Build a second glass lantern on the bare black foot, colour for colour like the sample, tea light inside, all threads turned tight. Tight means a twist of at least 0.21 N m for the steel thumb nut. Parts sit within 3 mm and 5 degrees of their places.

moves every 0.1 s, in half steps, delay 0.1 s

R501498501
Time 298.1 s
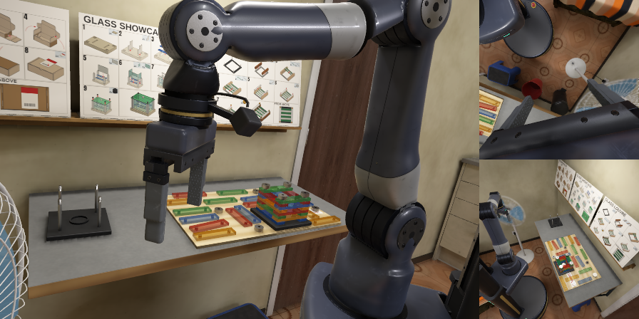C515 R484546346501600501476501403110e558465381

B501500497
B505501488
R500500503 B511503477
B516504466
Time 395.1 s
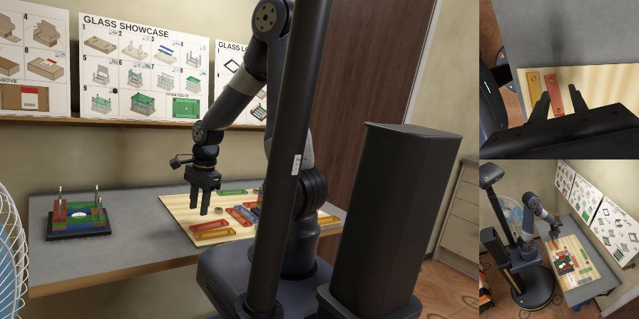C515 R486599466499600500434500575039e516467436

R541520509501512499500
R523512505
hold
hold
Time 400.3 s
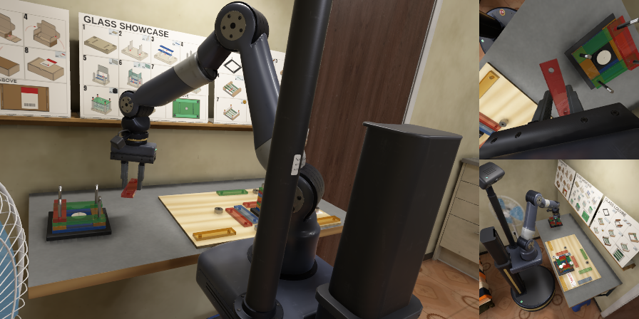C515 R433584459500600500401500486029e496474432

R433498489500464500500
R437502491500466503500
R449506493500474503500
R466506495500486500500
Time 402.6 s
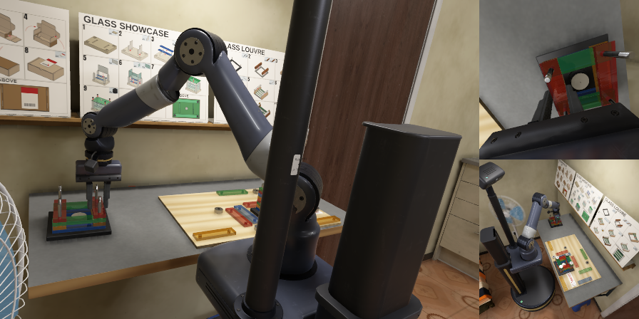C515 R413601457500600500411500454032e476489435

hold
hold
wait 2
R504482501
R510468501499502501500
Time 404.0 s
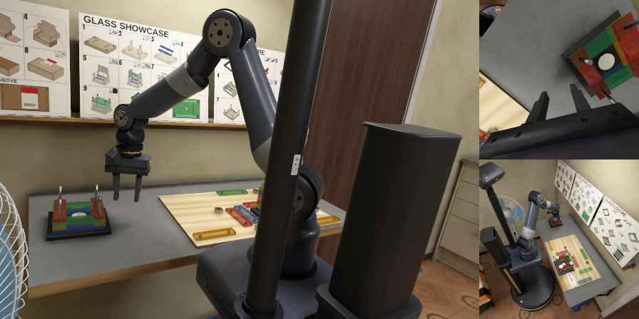C515 R435593459500600500400500494044e493476434

R568498501500536500500
R569498499500536500500
R571498498500536500500
R569500496500536500500
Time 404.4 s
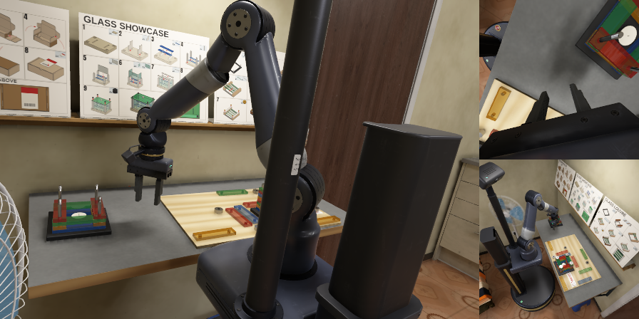C515 R449592459499600500402499519044e500472433

R569504496500536500500
R569504496499534499500
R571506495499534499500
R572508496500536500500
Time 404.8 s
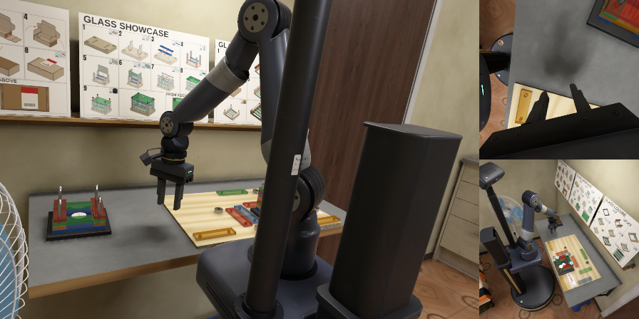C515 R466593457500600500412500548044e511468431

R571508495500536500500
R571510495500536500500
R569514496501536499500
R569518496501536499500
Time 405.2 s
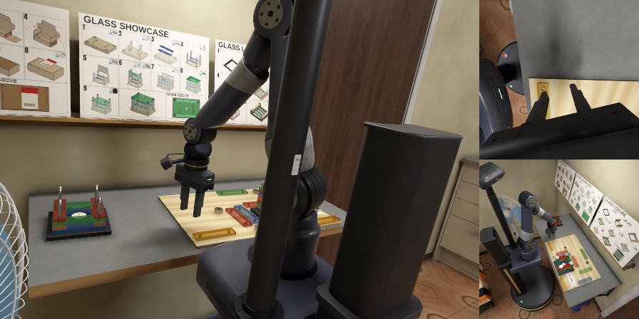C515 R481596456500600500429500570044e518466429

R568522498500534500500
R564524499499532499500
R552522500499524499500
R537520499500514500500
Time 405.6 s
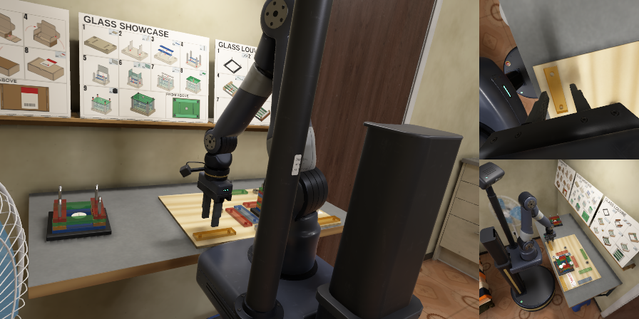C515 R494601455500600500447500585044e520465431

R520512499
hold
R503498500
hold
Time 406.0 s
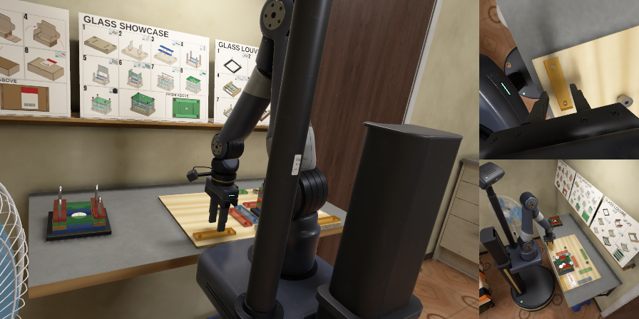C515 R497602455500600500449500586044e520466432

R500502500
R499512501
R500522503
R501526501
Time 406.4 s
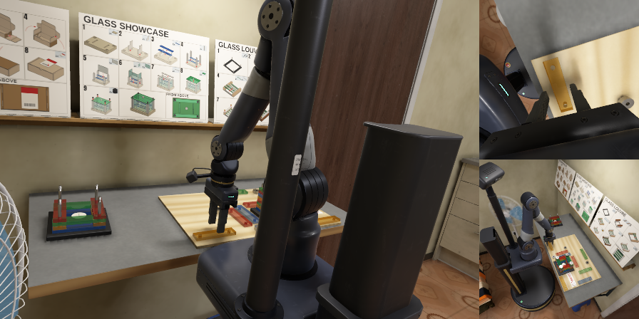C515 R496605455500600500449500586044e517467435

R501524501
R500518500
R500510500
hold
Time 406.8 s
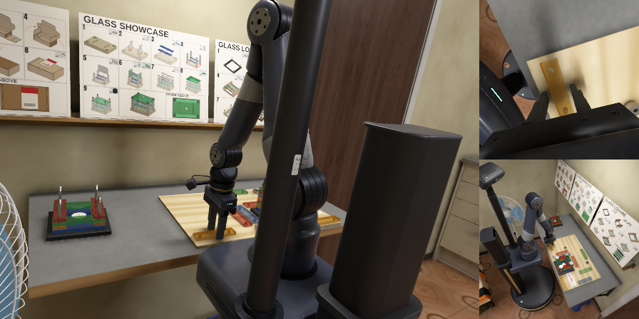C515 R496609456500600500449500586044e513469439

hold
R501500501500500500475
hold
hold
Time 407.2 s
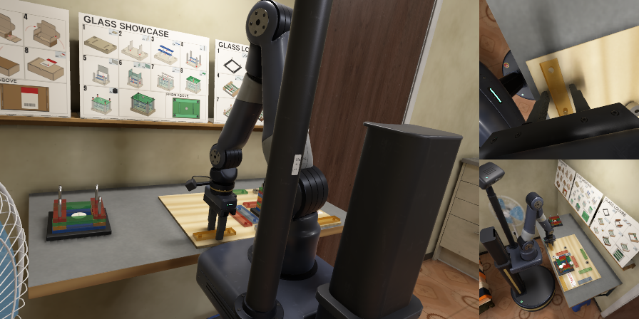C515 R496609456500600500449500586033e513469439

R501498499
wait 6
R500500500
hold
hold
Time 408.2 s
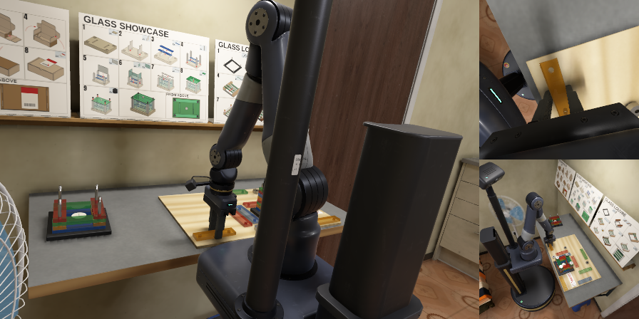C515 R496609456500600500449500586029e513469439

hold
R501480501
R497462500
R479454499
R456454503
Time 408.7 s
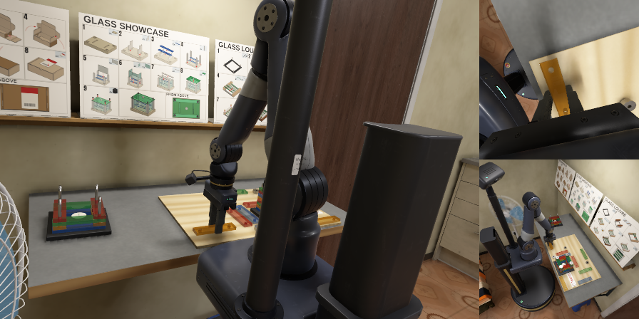C515 R494603456500600500449500586029e518466433

R431452504
R412454503500502500500
R404458503
R405462505
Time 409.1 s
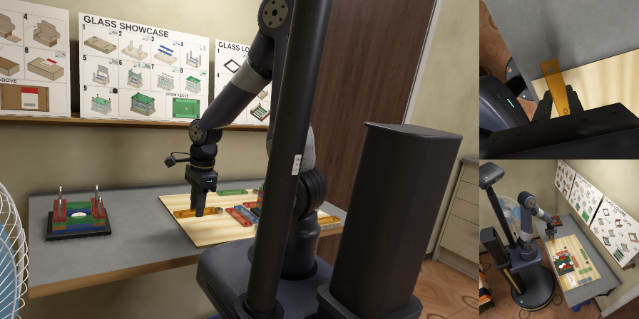C515 R479594457501600501450500586029e519465428

R401464506499502501500
R400468505
R400470505
R400472505500502503500
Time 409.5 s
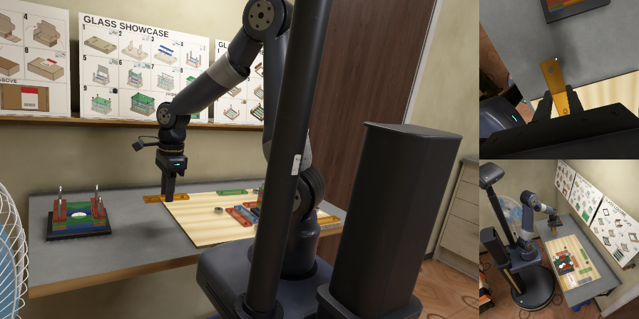C515 R454586458501600500451500587029e508468430

R400474505
R400476505
R400482505500502500500
R398486506
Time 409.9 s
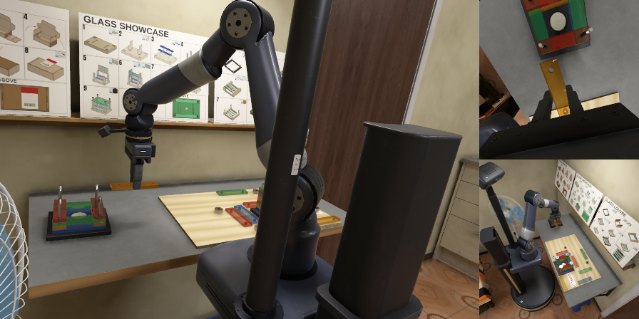C515 R435582459500600500452500587029e499472431

R396492506
R397496505499502501500
R403506505
R408514504
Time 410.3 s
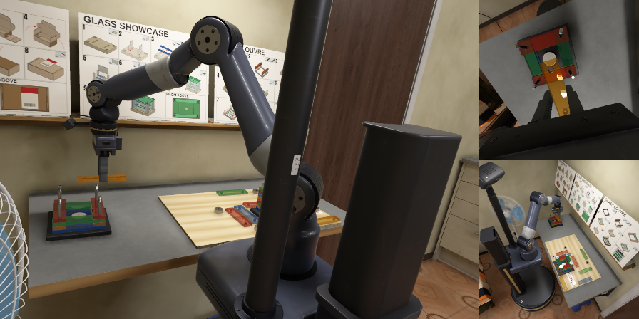C515 R409581461501600500453501588029e480485435

R429516505
R456514503
R480508501
R496500499501502501500
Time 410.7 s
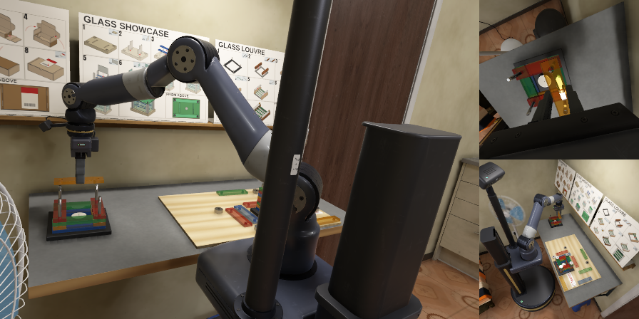C515 R397585462501600500453501588029e472494436

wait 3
R503498500
hold
R504498501
hold
